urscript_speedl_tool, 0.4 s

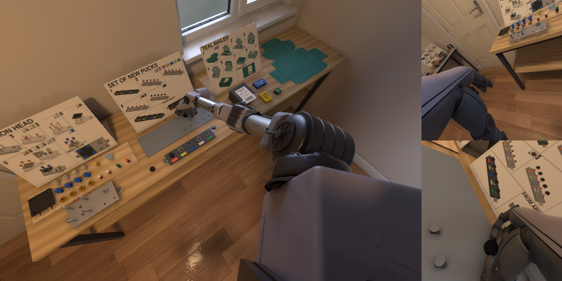R -156 860 600, 0 100 0, -97 0 26, 19, tips 15 23 108, 23 70 109, 5 43 74, -11 40 66, -27 38 59. L -233 678 -322, 0 100 0, 97 0 -25, 96, tips 15 12 123, 26 -105 124, 5 -106 125, -16 -106 122, -40 -102 103. Base. Camera 865, 0 89 45, 100 0 0

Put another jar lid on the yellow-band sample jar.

speedl(in_tool([0.001, 0.000, 0.005, 0.00, 0.00, 0.00]), a=5) # right
rq_move(223) # right
set_thumb([0.000, 0.013, 0.002]) # right
set_index([-0.001, -0.009, 0.002]) # right
set_middle([0.000, 0.000, 0.000]) # right
set_ring([0.000, 0.000, 0.000]) # right
set_little([0.000, 0.000, 0.000]) # right
speedl(in_tool([0.000, 0.000, 0.000, 0.00, 0.00, 0.00]), a=5) # left
rq_move(0) # left
set_thumb([0.000, 0.000, 0.000]) # left
set_index([0.000, 0.000, 0.000]) # left
set_middle([0.000, 0.000, 0.000]) # left
set_ring([0.000, 0.000, 0.000]) # left
set_little([0.000, 0.000, 0.000]) # left
set_base([0.000, 0.000, 0.000])
